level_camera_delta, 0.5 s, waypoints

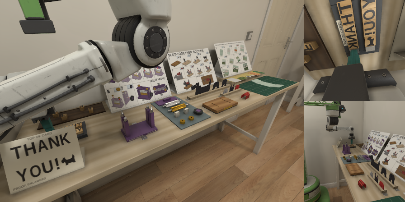R -466 371 473, 0 100 1, 48 1 -88, 0. Base. Camera 414, -2 46 89, 100 4 0

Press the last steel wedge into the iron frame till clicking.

R501514500499500499501 B500500500
